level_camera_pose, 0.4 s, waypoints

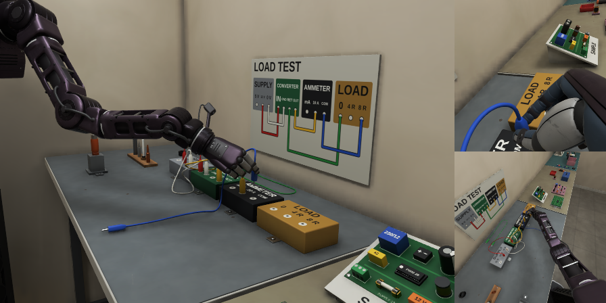R 58 222 826, 64 64 42, 54 0 -84, 1, tips 13 30 104, 13 49 105, 5 38 53, -9 35 47, -18 35 43. Base. Camera 337, 0 21 98, 100 0 0
R515555456564564542554500416001t500500500i500500500m500500500r500500500l500500500 B500500500

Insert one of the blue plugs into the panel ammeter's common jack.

R515559456565563541554500416000t502515495i502484494l501499501
